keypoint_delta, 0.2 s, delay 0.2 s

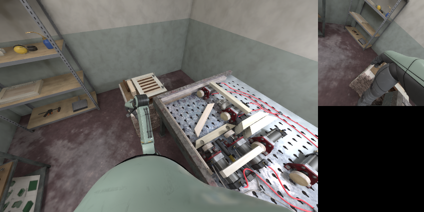R -200 667 478, 0 100 0, -71 0 71, 115, tips 19 -13 147, 30 125 149, 8 126 150, -14 48 80. Base. Head -15 50. Camera 1655, 0 77 64, 100 0 0

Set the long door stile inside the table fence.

R500500500t500500500i500500500m500500500r500500500 B602495441
